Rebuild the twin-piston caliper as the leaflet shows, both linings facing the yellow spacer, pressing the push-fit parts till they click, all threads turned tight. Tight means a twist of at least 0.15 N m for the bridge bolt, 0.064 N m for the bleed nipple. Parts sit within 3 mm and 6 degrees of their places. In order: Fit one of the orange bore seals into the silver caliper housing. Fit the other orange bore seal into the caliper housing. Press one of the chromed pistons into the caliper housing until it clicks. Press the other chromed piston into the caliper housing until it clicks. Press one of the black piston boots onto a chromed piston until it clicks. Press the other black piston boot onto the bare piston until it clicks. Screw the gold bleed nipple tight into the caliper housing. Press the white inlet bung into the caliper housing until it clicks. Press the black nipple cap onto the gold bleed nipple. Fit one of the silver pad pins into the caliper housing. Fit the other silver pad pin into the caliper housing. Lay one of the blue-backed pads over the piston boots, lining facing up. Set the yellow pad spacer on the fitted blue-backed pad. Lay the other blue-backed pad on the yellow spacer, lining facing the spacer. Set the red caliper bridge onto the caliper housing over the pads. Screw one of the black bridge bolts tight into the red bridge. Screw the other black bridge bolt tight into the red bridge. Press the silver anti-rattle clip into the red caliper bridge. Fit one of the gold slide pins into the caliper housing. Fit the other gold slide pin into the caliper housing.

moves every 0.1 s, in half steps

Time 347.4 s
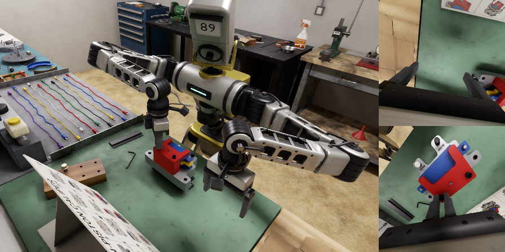C534 R481635413500600500520500402012e427573460 L531634356501600500427500568110e601596361

R498500501500612500500
R498500501500612500500
R498500501500610500500e514468507
R498500501502610499500
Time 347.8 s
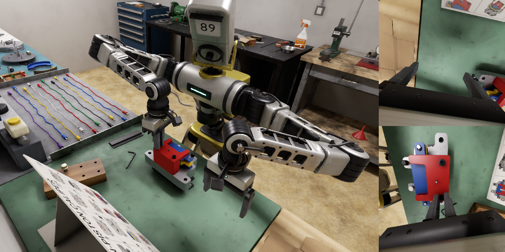C534 R481635413500600500442500418012e429568462 L531634356501600500427500568110e601596361

R498500501502612501500
R498500501501612502500
R498500501501610502500e519466508
R498500501500610500500
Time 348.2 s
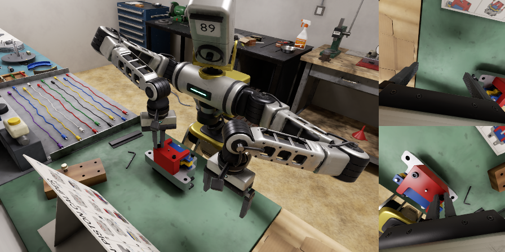C534 R481635413500600500401500486012e432562463 L531634356501600500427500568110e601597361

R498498501500610500500
R498498501501610502500
R498498501501610502500e528462505
R498498501501612502500
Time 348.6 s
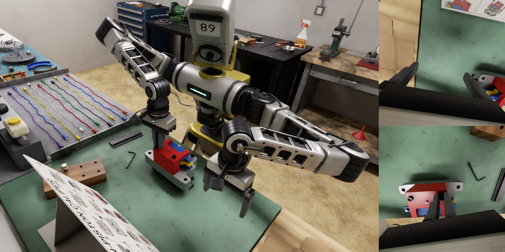C534 R481635413500600500422500563012e436555464 L531634356500600500427500568110e601596361

R498498501501612502500
R498498501500610500500
R498498501500610500500e541462508
R498498501501610502500
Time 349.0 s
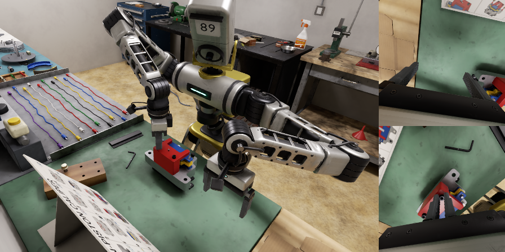C534 R481635413501600500493500600012e443547466 L531634356501600500427500568110e601596361

R498498501501610502500
R498498501501610502500
R498498501500604500500
R498498501500566500500
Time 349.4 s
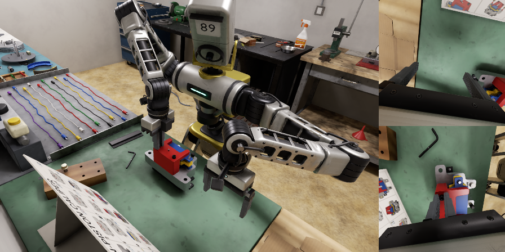C534 R481635413500600500563500577012e453540467 L531634356501600500427500568110e601596361

hold
hold
hold
R498498501501500502510
hold
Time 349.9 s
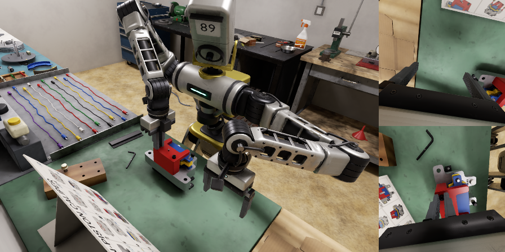C534 R481635413500600500567500574020e455539467 L531634356501600500427500568110e601596361

hold
hold
R502500499502474499500
R502500499502432499500
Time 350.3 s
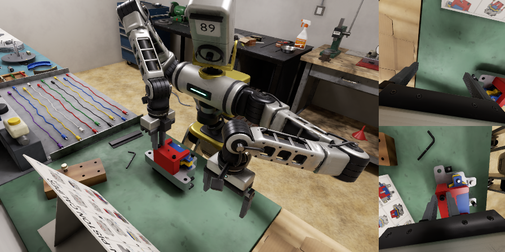C534 R481635413499600500565500576022e454540467 L531634356501600500427500568110e601596361

R500500500499402498500
R500500500499392498500
R500500500500390500500
R500500500500390500500
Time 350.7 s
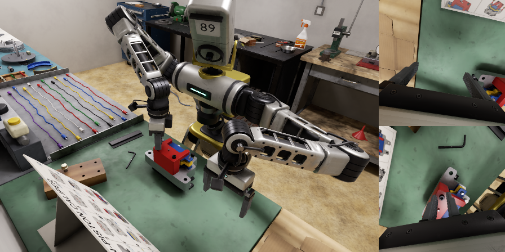C534 R481635413500600500490500599022e444547466 L531634356501600500427500568110e601596361

R500502500500390500500
R500502500500390500500
R500500500500390500500
R500500500500390500500
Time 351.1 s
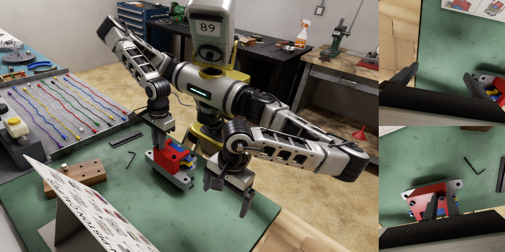C534 R481635413500600500421500561022e437555464 L531634356501600500427500568110e601596361

R500500500500390500500e478528495
R500500500500390500500
R500500500500390500500
R500500500500390500500
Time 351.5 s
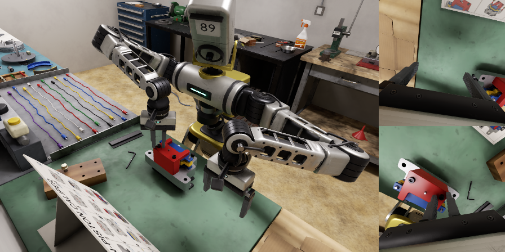C534 R481635413500600500401500484022e432561463 L531634356501600500427500568110e601596361

R500500500500390500500e484528496
R500500500500390500500
R500500500502390499500
R500500500502390499500e488526495
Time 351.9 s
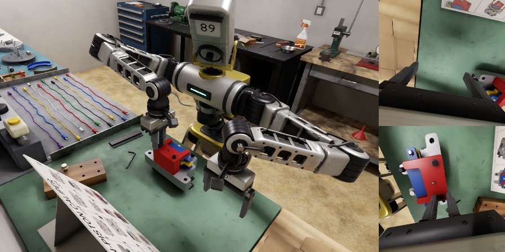C534 R481635413499600500436500423022e429568461 L531634356501600500427500568110e601597361

R500502500500390500500
R500500500500390500500
R500500500500390500500
R500500500500390500500e493520496
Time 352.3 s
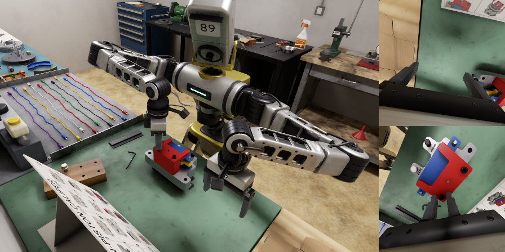C534 R481635413500600500512500401022e427574460 L531634356501600500427500568110e601597361

R500500500500390500500
R500500500502390499500
R500500500502390499500
R500500500500390500500e497518497
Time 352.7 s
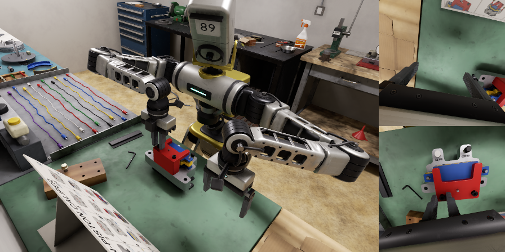C534 R481635413500600500586500449022e426579459 L531634356501600500427500568110e601596361

R500502500500414500500
R500500500500458500500
hold
hold
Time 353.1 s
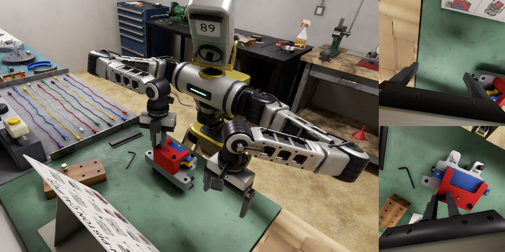C534 R481635413500600500599500486022e425580459 L531634356501600500427500568110e601597361

R500500500500500500485
hold
hold
hold
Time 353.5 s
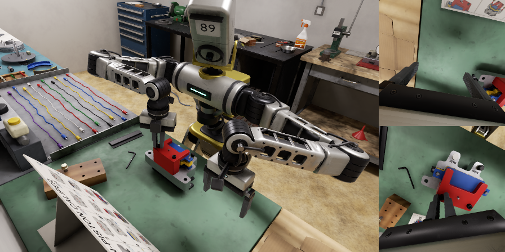C534 R481635413500600500599500486012e425580459 L531634356501600500427500568110e601597361

R498500501500508500500
R498500501500546500500
R498500501500586500500
R500500500500606500500e505474505
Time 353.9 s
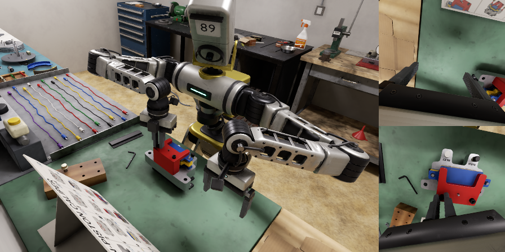C534 R481635413500600500593500464012e425579459 L531634356501600500427500568110e601597361

R500500500500612500500
R500500500500612500500
R498500501500610500500
R498500501500610500500e508474506
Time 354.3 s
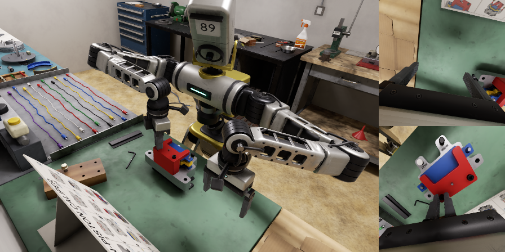C534 R481635413500600500529500404012e427574460 L531634356501600500427500568110e601596361

R500500500501610502500
R500500500501610502500
R500500500500610500500
R500500500500610500500e512470507
